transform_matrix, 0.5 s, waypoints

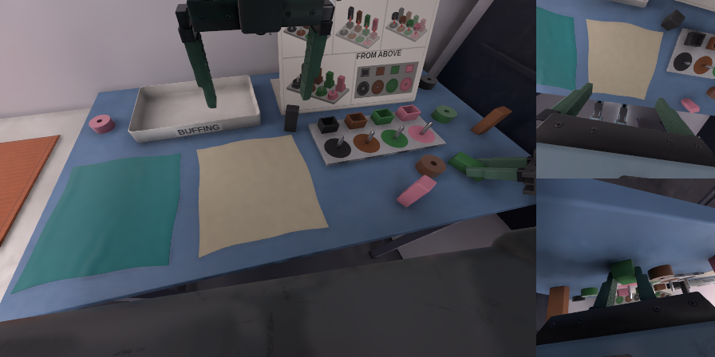R 397 -513 21, 62 34 -70, -49 87 0, 32. L 431 -28 225, 0 0 -100, 0 -100 0, 110. Base. Camera 208 -9 366, 54 -7 -84, -14 -99 0
right matrix: -0.613 -0.486 0.623 0.397 -0.342 0.874 0.344 -0.513 -0.712 -0.002 -0.703 0.021; gripper: 0.032
left matrix: 1.000 0.001 0.001 0.431 0.001 -1.000 -0.001 -0.028 0.001 0.001 -1.000 0.225; gripper: 0.110
base: 0.000 0.000 0.000

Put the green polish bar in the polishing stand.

right matrix: -0.583 -0.600 0.548 0.405 -0.479 0.798 0.365 -0.505 -0.657 -0.050 -0.753 0.068; gripper: 0.000
left matrix: 1.000 0.001 0.000 0.431 0.001 -1.000 -0.001 -0.029 0.000 0.001 -1.000 0.225
